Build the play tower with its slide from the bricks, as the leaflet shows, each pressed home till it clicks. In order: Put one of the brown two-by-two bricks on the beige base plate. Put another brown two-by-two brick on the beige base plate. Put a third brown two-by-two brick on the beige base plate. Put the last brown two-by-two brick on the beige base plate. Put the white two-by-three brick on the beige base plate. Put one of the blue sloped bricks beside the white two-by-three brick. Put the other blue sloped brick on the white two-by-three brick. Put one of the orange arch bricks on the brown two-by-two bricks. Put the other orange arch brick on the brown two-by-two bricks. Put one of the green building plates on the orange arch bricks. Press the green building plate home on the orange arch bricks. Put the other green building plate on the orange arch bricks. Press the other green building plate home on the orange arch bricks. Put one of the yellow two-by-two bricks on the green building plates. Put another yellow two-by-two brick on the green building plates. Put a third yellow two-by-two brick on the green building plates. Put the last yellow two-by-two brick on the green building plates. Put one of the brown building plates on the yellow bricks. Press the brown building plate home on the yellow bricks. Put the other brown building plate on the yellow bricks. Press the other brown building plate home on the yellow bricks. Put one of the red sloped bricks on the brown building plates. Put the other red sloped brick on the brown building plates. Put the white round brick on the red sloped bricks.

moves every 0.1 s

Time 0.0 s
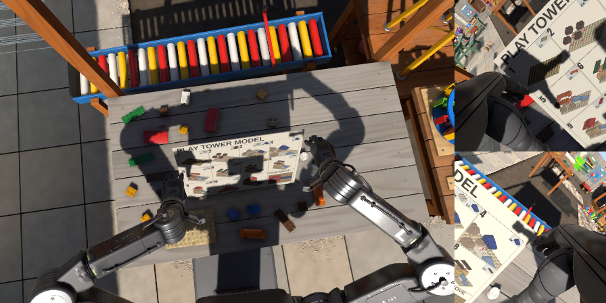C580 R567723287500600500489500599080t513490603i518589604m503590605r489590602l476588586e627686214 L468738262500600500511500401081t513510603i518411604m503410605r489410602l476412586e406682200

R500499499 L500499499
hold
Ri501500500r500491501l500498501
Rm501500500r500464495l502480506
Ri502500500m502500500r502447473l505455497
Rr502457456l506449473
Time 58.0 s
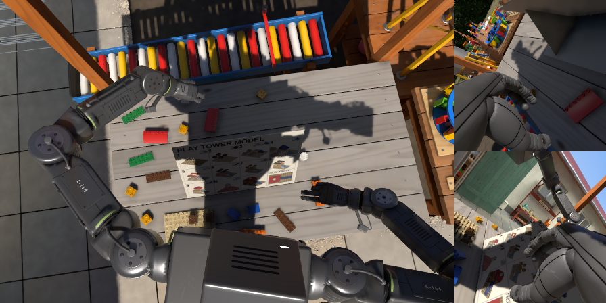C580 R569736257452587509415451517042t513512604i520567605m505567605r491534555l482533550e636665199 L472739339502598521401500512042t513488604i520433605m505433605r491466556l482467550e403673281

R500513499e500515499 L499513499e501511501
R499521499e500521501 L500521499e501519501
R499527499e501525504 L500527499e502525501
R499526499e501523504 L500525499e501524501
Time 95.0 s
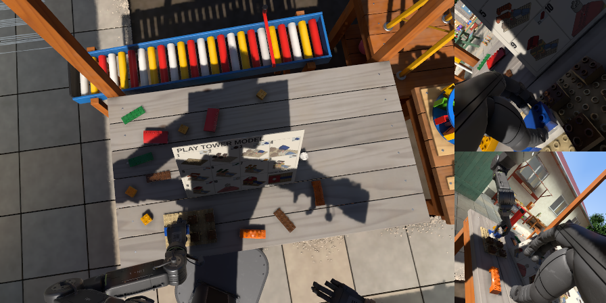C580 R574736189456587522422451538042t513512604i520567605m505567605r491534555l482533550e624666116 L465780228499600501513501401026t514481604i520442605m505442605r491464547l482465543e397714188

hold
hold
L498501500499500498500
L496502500499500496500e496494496
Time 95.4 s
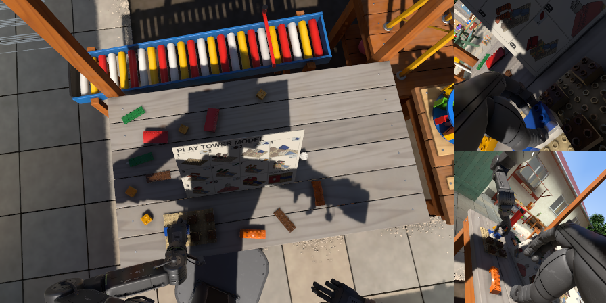C580 R574736189456587522422451538042t513512604i520567605m505567605r491534555l482533550e624666116 L465780228501600500513500401026t514481604i520442605m505442605r491464547l482465543e397714188

L496503500e497496492
L497504500e500500489
L499504500
L500505500
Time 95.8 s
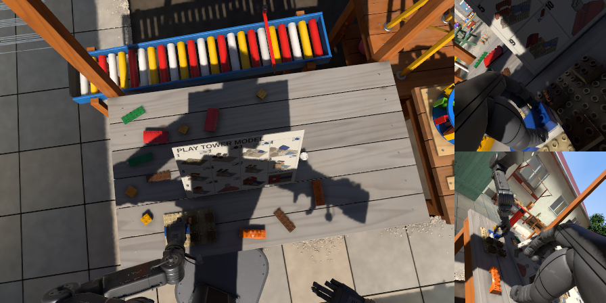C580 R574736189456587522422451538042t513512604i520567605m505567605r491534555l482533550e624666116 L464782228503600500513499401026t514481604i520442605m505442605r491464547l482465543e396713185

hold
hold
hold
L499504500500499499500t502471489i498515495m499513495
L499506500t505459479i497522491m499520491
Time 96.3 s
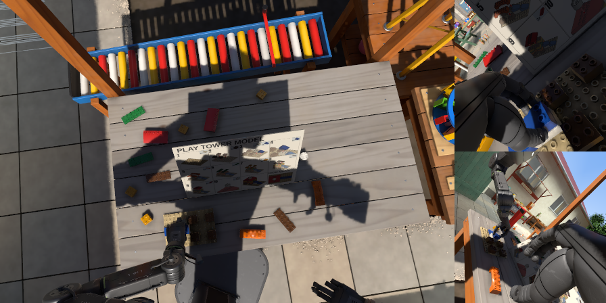C580 R574736189456587522422451538042t513512604i520567605m505567605r491534555l482533550e624666116 L464782228503600500513499401026t513481604i520442605m505442605r491464547l482465543e397714184

L499508500t505458478i497523491
L499510500t505457477i497524491m499521491
hold
hold
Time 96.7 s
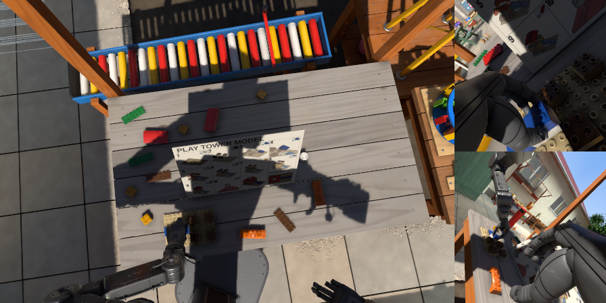C580 R574736189456587522422451538042t513512604i520567605m505567605r491534555l482533550e624666116 L464784228504600500514500401025t514480604i524443605m507443604r491464547l482465543e397714184

Li493522492
hold
L500507500500501500500
L499507500
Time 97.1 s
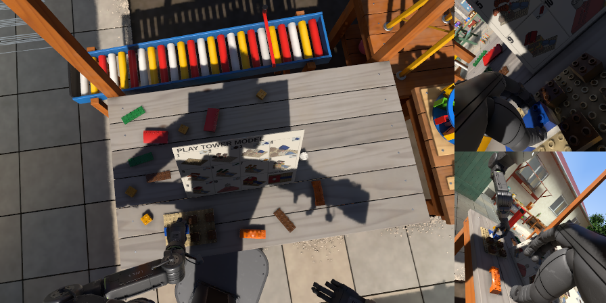C580 R575736189456587522422451538042t513512604i520567605m505567605r491534555l482533550e624666116 L465784228504600500514500401025t513480604i519442605m506442604r491464547l482465543e397714184

hold
R499499503499501499500 L499506500
R502498509496505497500 L499503500
R506497517492510495500 L499500500t504466485i498518494m498517493
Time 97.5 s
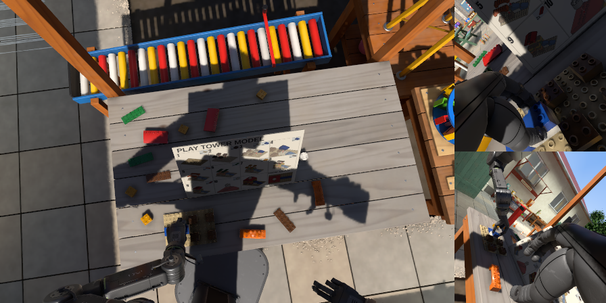C580 R575736190458588521422453542042t513512604i520567605m505567605r491534555l482533550e624666116 L465783228504600500513500401025t513480604i519442605m506442605r491464547l482465543e397714184

R508496522489514493500 L499499500t501488497i500506498m499506498
R508495523489516491500 Lt500501500i500499500m501500500
R507494522489517491500 L499500500t500501500m501499500
R507494521489517491500 L499498500t500501500i499498500m501498500
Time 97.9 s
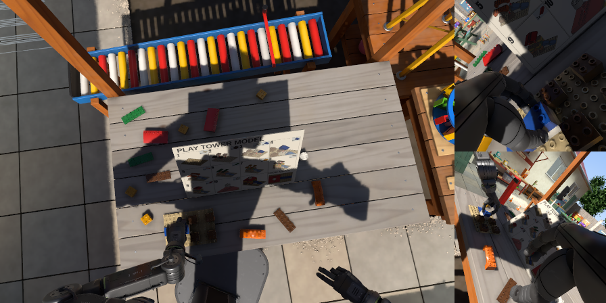C580 R579735198471595514428469562042t513512604i520567605m505567605r491534555l482533550e625665117 L464783228504600500513500401030t513483604i519440605m507440605r491464547l482465543e397714184

R507495522489518492500 L499486502500499500500t500501500i500498500m500498500e499498493
R507497524490519493500 L499473506501499501500t500506500i500495500m500495500r500501501l500500501e500498485
R507500525491520494500 L495463516503499506500t500508500i500493500m499493500r500500503l501502502e505502480
R507502526493520495500 L489460527504501510500t500505500i500495500m499495500r500501504l500501504e508506482
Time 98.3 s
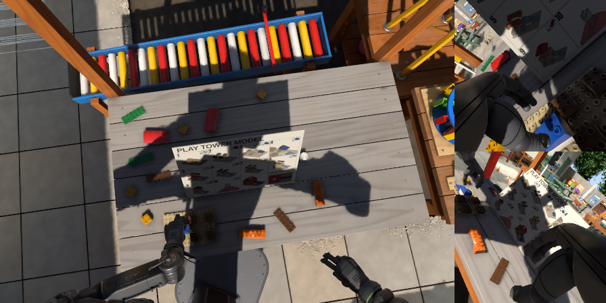C580 R582734207482598507442484580042t513512604i520567605m505567605r491534555l482533550e627665122 L463774231500600502514502401042t513489605i519434605m506434605r492464549l482467544e397713180

R507505527494521496500 L480463538504507508500t500501500i501498500l500501503e499496490
R507507528495522496500 L473467545503513504500r500502504e482478507
R506509529496523497500 L470471549503519499500t500499500r500501504l500500501e467455527
R505510529498523497500 L470475549501522497500r500501503l500500501
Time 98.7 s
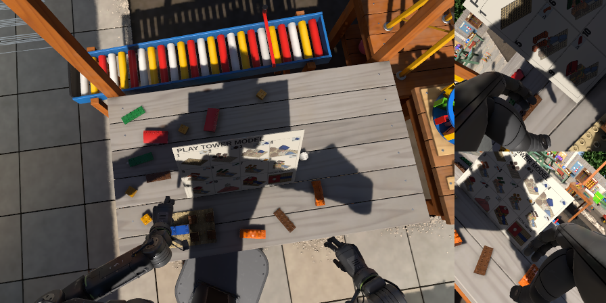C580 R584737217488599505465491593042t513512604i520567605m505567605r491534555l482533550e629670129 L454762247497600505497505400042t513489604i520434605m506433605r492466554l482467547e392707181

R505512529499523497500 L474479546499523496500l500500501e469436541
R506514529500523497500 L478482544498523497500r500500501l501500501e480448532
R506516528501524497500 L480485541497522497500l501500501e489461525
R505517527502524497500 L481488540496522497500l500500501e494469525
